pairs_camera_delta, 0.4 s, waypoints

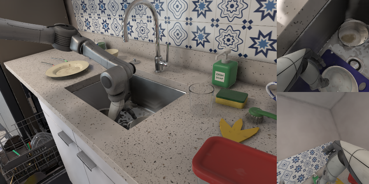R -233 -273 406, 58 -4 81, 78 -27 -57, 104, tips 9 -10 133, 25 112 135, 7 113 135, -11 113 131. L -39 131 880, 63 50 59, 63 -78 0, 40, tips 14 -23 134, 25 -79 136, 6 -79 136, -11 -80 131. Camera 1345, -11 -88 -47

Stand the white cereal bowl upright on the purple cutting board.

R: position x=+0 y=+0 z=+0 | L: position x=+16 y=-117 z=-71 rotation rx=+0.1 ry=-0.3 rz=+0.2 thumb thumb_x=+0 thumb_y=+0 thumb_z=+0 index index_x=+0 index_y=+0 index_z=+0 middle middle_x=+0 middle_y=-1 middle_z=+0 ring ring_x=+0 ring_y=+0 ring_z=-1
